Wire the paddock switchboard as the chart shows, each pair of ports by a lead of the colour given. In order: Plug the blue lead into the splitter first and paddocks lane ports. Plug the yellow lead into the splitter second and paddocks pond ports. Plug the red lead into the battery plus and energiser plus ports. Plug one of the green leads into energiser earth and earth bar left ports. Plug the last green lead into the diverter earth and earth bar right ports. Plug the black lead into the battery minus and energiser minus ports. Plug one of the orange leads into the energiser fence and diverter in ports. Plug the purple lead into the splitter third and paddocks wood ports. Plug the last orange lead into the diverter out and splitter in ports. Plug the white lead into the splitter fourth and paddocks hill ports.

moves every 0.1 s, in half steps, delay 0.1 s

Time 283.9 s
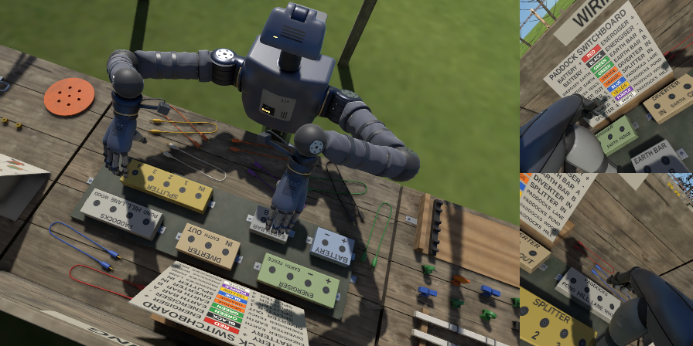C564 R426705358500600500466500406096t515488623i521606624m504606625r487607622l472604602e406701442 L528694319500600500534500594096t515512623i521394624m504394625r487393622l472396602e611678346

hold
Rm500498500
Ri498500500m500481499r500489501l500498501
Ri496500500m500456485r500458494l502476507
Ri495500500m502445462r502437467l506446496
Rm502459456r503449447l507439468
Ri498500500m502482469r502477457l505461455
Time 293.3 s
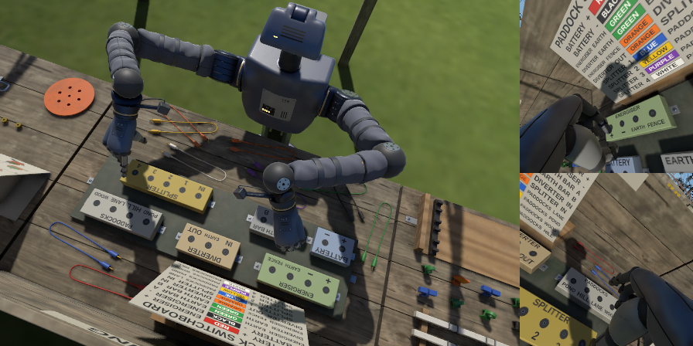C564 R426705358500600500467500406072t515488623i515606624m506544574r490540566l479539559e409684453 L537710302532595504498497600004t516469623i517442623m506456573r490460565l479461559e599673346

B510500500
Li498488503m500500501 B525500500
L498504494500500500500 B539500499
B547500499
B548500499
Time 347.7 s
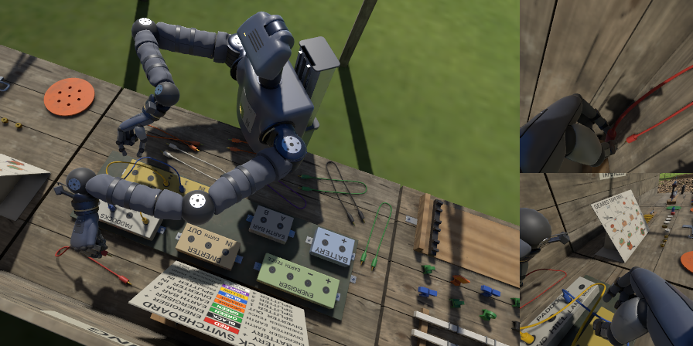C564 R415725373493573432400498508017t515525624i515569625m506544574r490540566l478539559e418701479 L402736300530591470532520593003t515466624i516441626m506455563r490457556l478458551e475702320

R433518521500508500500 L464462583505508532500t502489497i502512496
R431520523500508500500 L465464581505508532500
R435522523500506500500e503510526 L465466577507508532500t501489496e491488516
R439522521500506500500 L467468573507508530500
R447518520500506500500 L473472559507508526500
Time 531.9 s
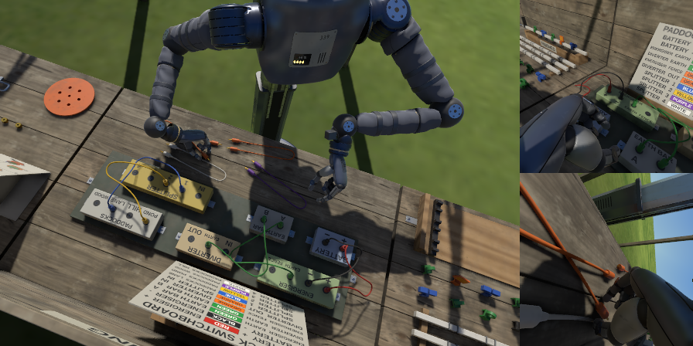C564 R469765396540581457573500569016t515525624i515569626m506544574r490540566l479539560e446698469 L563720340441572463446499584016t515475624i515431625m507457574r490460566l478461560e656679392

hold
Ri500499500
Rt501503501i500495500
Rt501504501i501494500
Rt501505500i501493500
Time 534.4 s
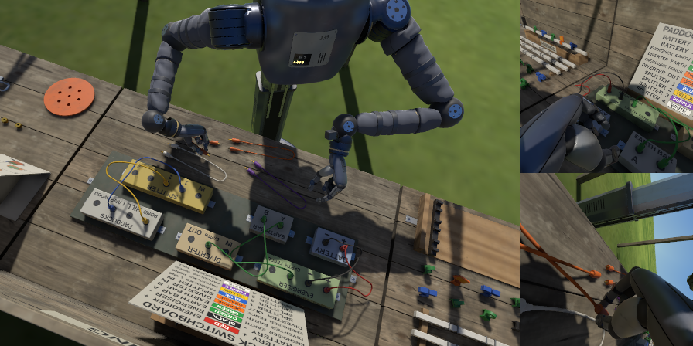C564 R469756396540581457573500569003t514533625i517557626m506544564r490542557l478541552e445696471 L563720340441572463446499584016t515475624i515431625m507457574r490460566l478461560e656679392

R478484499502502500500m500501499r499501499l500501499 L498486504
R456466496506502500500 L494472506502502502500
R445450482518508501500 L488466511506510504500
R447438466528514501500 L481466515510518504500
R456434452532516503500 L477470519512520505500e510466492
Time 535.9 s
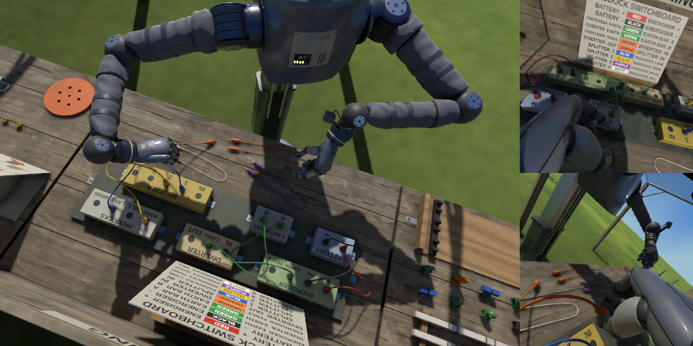C564 R452714364535593512588463529003t512533625i517557626m506546563r490543556l478542551e415673427 L543705357431570516495474596016t515475624i515431625m507457574r490460566l478461560e656663385

R526428447532516499500 L455496526506534498500e471474471
R534428453530516499500t503515495 L457500526504536498500e467472471
R540430460530516501500t503518494i502484494 L457502524502538498500e463474470
R545432468528518503500t503520493i502482493 L457506522500538500500e461480472
R551434474528518507500t504522492i503479491 L457508520498536500500
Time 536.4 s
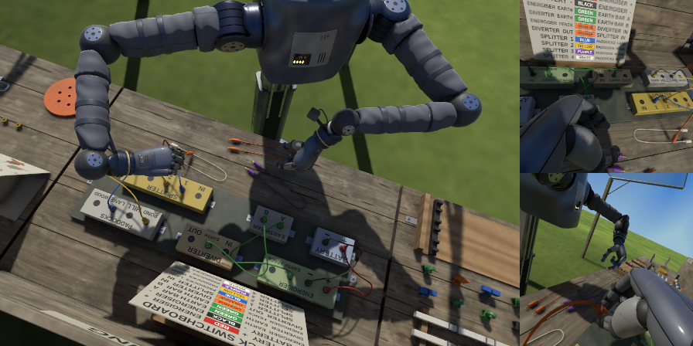C564 R460694352537586534591459503003t512534625i516557626m506546563r490543556l478542551e413650408 L532705365441570541527469591016t515475624i515431625m507457574r490460566l478461560e648656378

R559438484528518509500t505524491i504477490 L459512518494536502500
R562440493526518511500t505526490i504475489e504472494 L461516514492536504500
R566444501523518513500e502486500 L463522512490534506500
R570448509525518515500t507521492i502479491e504476498 L464526510488534505500
R573452517525518517500t509524491i501477490e506462500 L468534507488532509500
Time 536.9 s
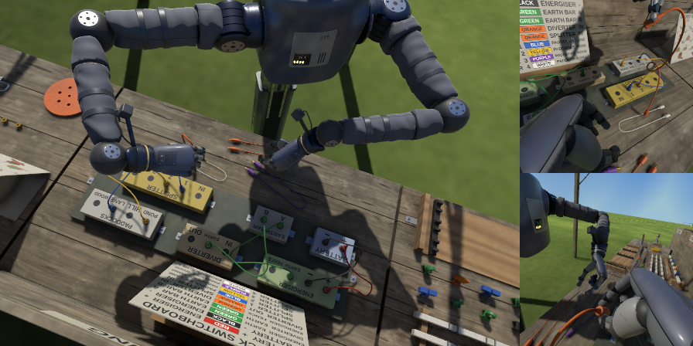C564 R477678350535580549594472479001t508535624i519556626m506546563r490543556l478542551e415635403 L521710369455572553556476579016t515475624i515431625m507457574r490460566l478461560e637655372

R575458523525516521500t510525491i503476489e512442497 L472542503486530511500
R575464529525510523500e523424487 L476558499483526515500
R571472533523504523500 L480574497483522517500
R551486526513502517500 L488586495487512513500
R529496517506500510500t510521492i501479491 L492586496490504512500
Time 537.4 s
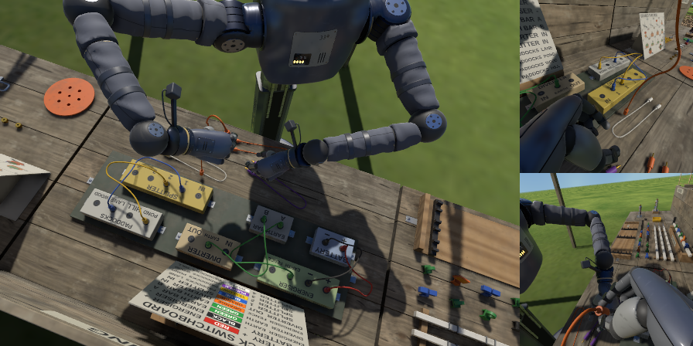C564 R496668358525574563594497467001t509535624i519556626m506546562r490543556l478542551e420618399 L514725370460574554576494565016t515475624i515431625m507457574r490460566l478461560e630667372

Rt510519493i501482492 L494572498e491550518
Rt509513497i499488496 L496554500496500502500e492532512
L500528498e496516506
R500500500 L502510500e500504502
Rt505513496
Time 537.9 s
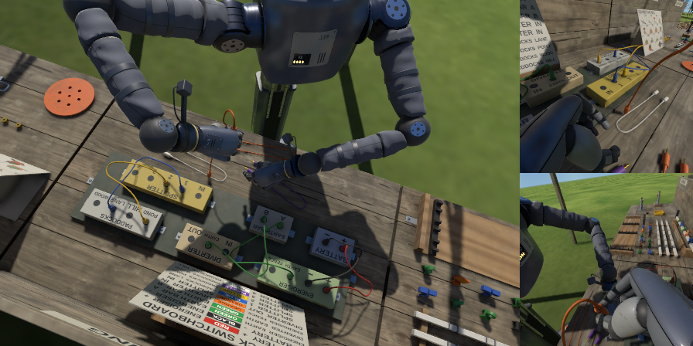C564 R497668359523574564594500467003t514534625i516558627m506546562r490543556l478542551e422614399 L513740369457574552577500564016t515475624i515431625m507457574r490460566l478461560e627680376

hold
Rt501513496
hold
hold
hold
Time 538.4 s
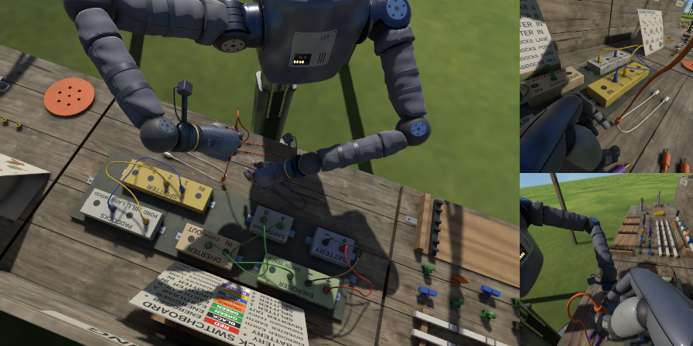C564 R498668360523574564594500467003t516534625i516558627m506546562r490543556l478542551e422614399 L513740369457574551577500564016t515475624i515431625m507457574r490460566l478461560e627680376

Rt500513496
hold
hold
hold
hold
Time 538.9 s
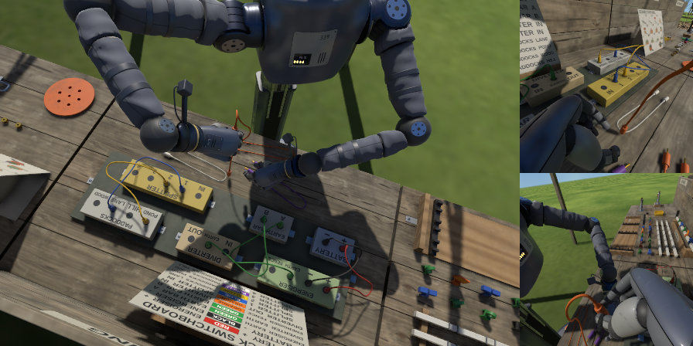C564 R498668359523574564594500467003t514534625i516558627m506546562r490543556l478542551e422614399 L513740369457574551577500564016t515475624i515431625m507457574r490460566l478461560e627680376

Rt500512496i503485495
hold
hold
hold
hold
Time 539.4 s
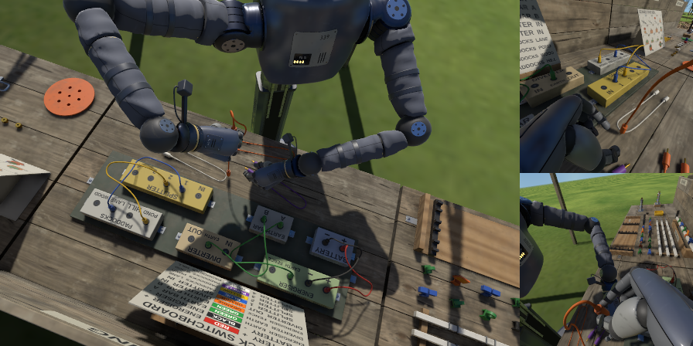C564 R498668359523574564594500467003t512534625i517557627m506546562r490543556l478542551e422614399 L513740369457574551577500564016t515475624i515431625m507457574r490460566l478461560e627680376

hold
hold
hold
hold
L484510499498500502500
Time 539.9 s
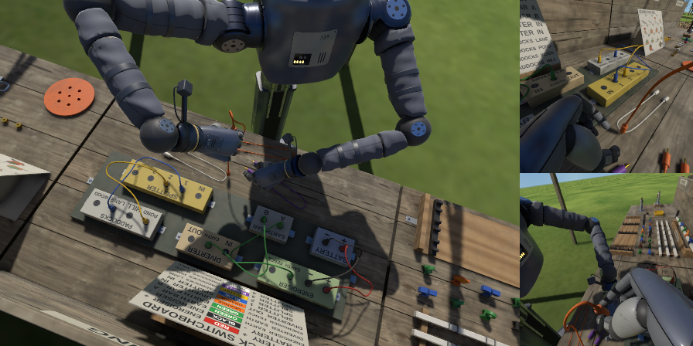C564 R498668359523574564594500467003t511534624i517557627m506546562r490543556l478542551e422614399 L513740369457574551577500564016t515475624i515431625m507457574r490460566l478461560e627680376

L468522501
L452534502496500502500
L444542502494500502500
Rt504513496i501487495 L446544506494500502500
L456542510494500502500e450524506
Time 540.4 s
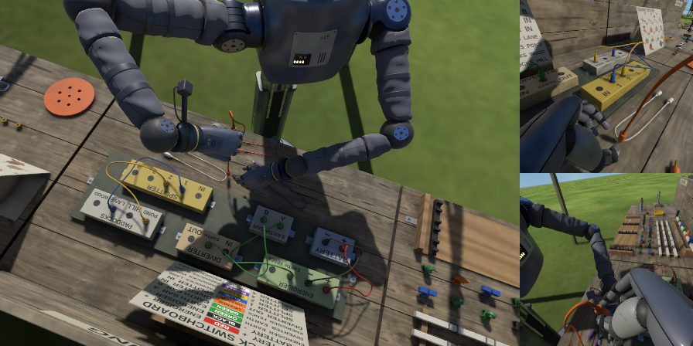C564 R497668359523574564594500467003t511534624i517557627m506546562r490543556l478542551e422614399 L502748369456575549577503564016t515475624i515431625m507457574r490460566l478461560e618686376

L468534511e464518506
L478528511e477526515
L483526513498498500500e487536523
L487524513e491538526
L490518512e493530522
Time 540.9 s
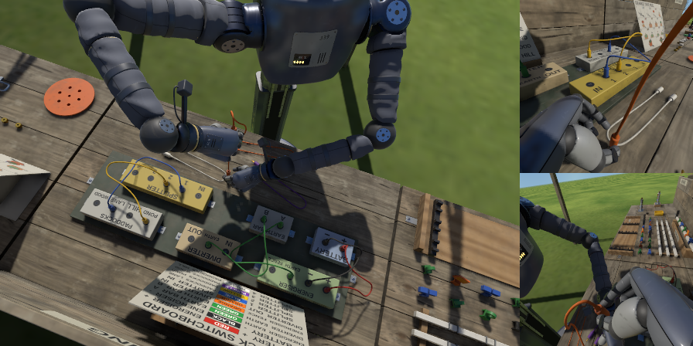C564 R498668359523574564594500467003t512533624i516557626m506546562r490543556l478542551e422614399 L495757373456576547576505564016t515475624i515431625m507457574r490460566l478461560e609693380

L494512508e493520518
L498506504e498510510
hold
hold
hold
Lt500496500i500505500
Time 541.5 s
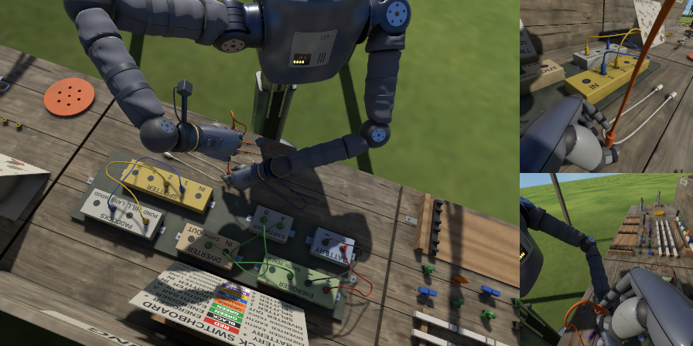C564 R498668359523574564594500467003t512533624i516557626m506546562r490543556l478542551e422614399 L494759374455576547576505564016t515475624i515431625m507457574r490460566l478461560e608698384

hold
Lt500496500i500505500
Lt499496500i500505500
Lt499496500i500505500
Li501506500
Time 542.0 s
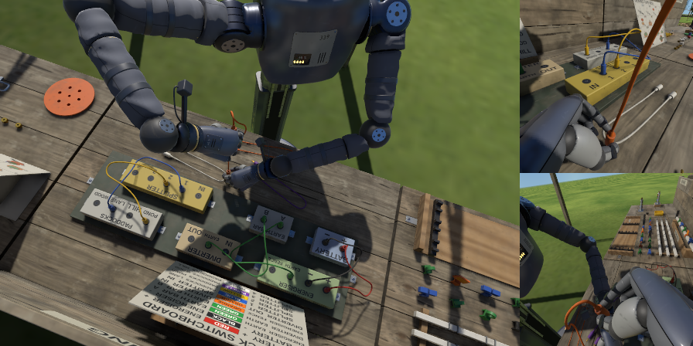C564 R498668359523574564594500467003t512533624i516557626m506546562r490543556l478542551e422614399 L494759374455576547576505564008t515470624i515438626m507457574r490460566l478461560e608698384

Lt500496500i501506500
Lt501500500i500502500
Lt501491498i501509497m500500499r500500499l500499499
Lt502483494i503516493m500500497r500500497l501500497
Rt502514496 Lt502477491i504521490l501499497
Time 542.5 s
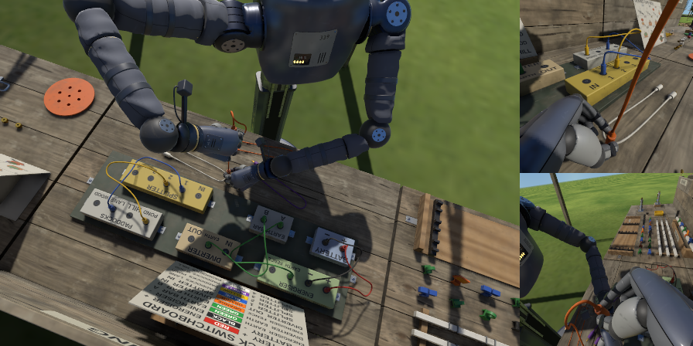C564 R498668360523574564594500467003t512533624i516557626m506546562r490543556l478542551e422614399 L494759374455576547576505564004t515468624i516443626m507457573r490460565l478461559e608698384

Lm500500497r500500497
L500496500t502478492i503522491m500500497r500500497l501499497
L500490500t503479492m500500497
L500482500m500500497r500500497l500500498
L500474500i504522490m500500497r500499497l500500498
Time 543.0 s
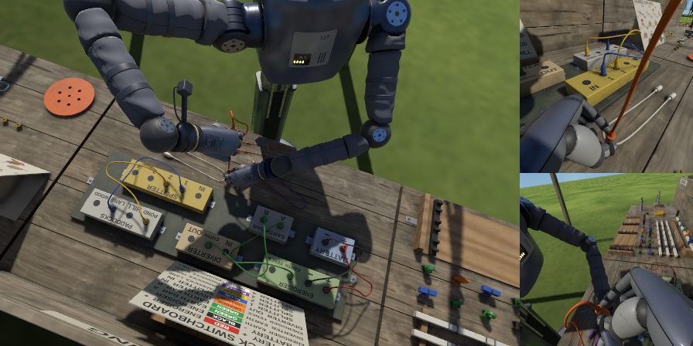C564 R498668359523574564594500467003t511534624i516557626m506546562r490543556l478542551e422614399 L494757374456576547576505564002t514466624i516443626m507456568r490460561l479460555e608698383

L500476500
Lt504478492m500500497r500499498l500499498
hold
hold
R492498496492500496500 Lt505478492m500499498r500499499l500499499
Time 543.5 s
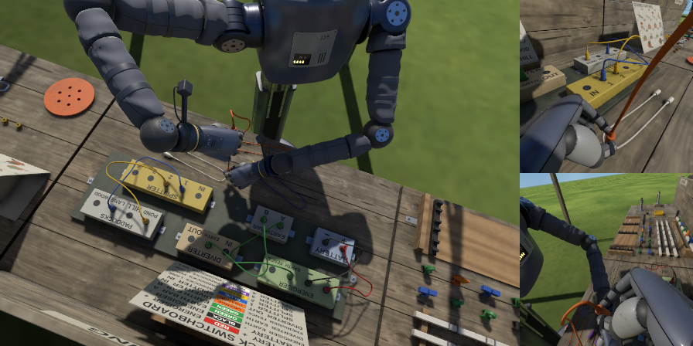C564 R498668359523574564594500467003t511534624i516557626m506546562r490543556l478542551e422614399 L494754374455576547576505564002t514466624i516443625m507456564r490459557l478459552e609696382

R482500491484502491500
R472508489477502485500
R467518487469502483500 L500496502r499499499
R469528487467504483500e472560545 L500478502
R473534487469504485500t504516495i502486495e486516539 L500456500
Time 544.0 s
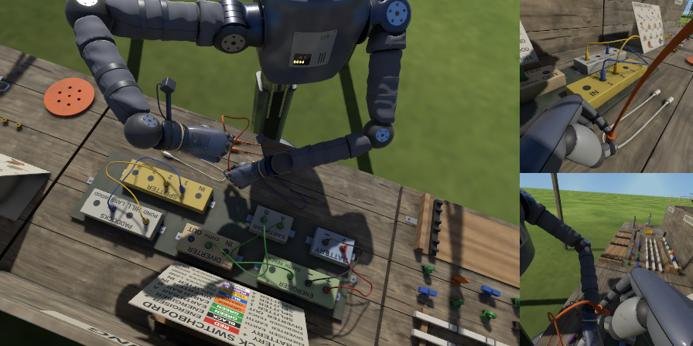C564 R492671356533582547593482467003t511534624i516557626m506546563r490543556l478542551e415626405 L494753374456576547576505564003t515467624i516443625m507455563r490458556l478458551e609696382

R475540487467506487500t504514496i502488496 L502432502
R476546489466508489500 L506412506
R478558493464506490500 L506402508502500500500
R480568495464502492500t503514496 L506400510e519460477
R486578497462500496500 L508400508504502500500
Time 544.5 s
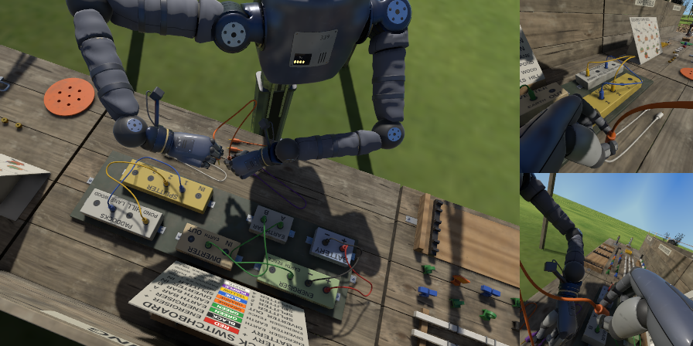C564 R486684352545588518588461471003t512534624i516557626m506546563r490543556l478542551e413626415 L495732375455576547576505565003t515467624i516443625m507455563r490457556l478458551e614691379

R492588500462500498500 L510402504
R504596506462498504500 L516408503504500500500
R513602513464496510500t503515495i502486495 L520414499504500500500
R521604519465496515500t503517494i502484494 L520426495504500500500
R527604521465494517500t503520493i502482493 L518438491
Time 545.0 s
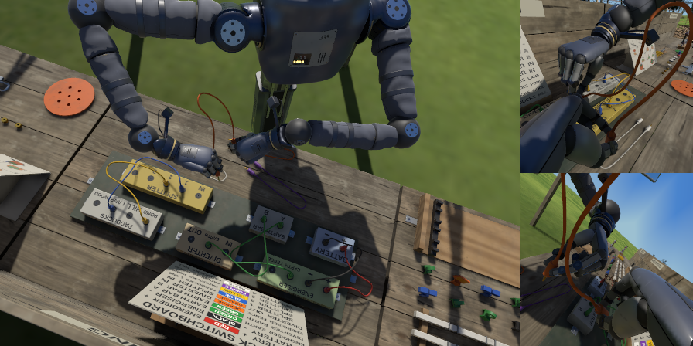C564 R486709352542590488589456487003t512534624i517557626m506546563r490543556l478542551e412632415 L498707376455575549576503565003t515467624i516443625m507455563r490457556l478458551e619680373

R531600523467492521500t504522493i503480492 L519452487502502498500e516464489
R535596523469492523500t504524491i504477490 L519462483502502498500e516468491
R537592526471492525500t505526490i505475489 L519472483e514478495
R541588528473490525500t505525490 L519480483502500500500e514486499
R541586530473488525500 L515488485
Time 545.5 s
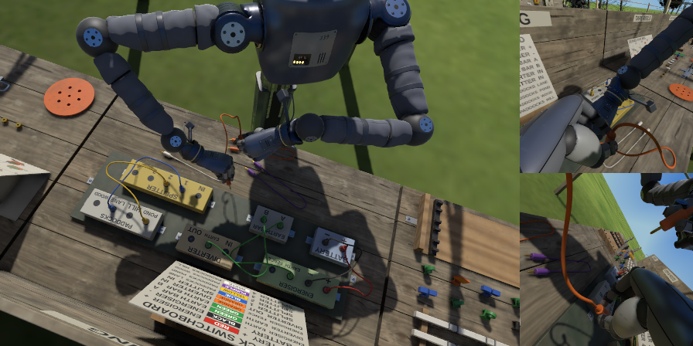C564 R494736358526590464596474504001t510535624i517557626m506546562r490543556l478542551e412645410 L503696372456575550576501564003t515467624i516443625m507455563r490457556l478458551e623671371

R541586530473490525500t507525490 L513496485
R537582528475490523500 L508504488
R535574521477490521500 L504508492
R525566517485494517500
R515552513495498512500 L502502500
